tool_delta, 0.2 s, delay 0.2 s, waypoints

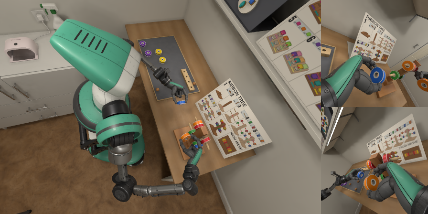R 233 754 185, -41 30 86, 91 6 41, 47, tips 16 15 124, 24 77 125, 7 77 125, -10 43 56, -22 42 51. L 232 822 437, 20 27 -94, -97 -10 -23, 46, tips 15 -16 124, 24 -77 125, 6 -76 125, -10 -43 56, -22 -42 51. Base. Camera 1783, 12 90 43, 99 -13 0

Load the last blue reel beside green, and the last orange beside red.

R470516407494525511485t501514498i500493499m500493498r500500500l500500500 L507485571505524492486t501487498i499508499m500505498r500501501l500500500 B500500500
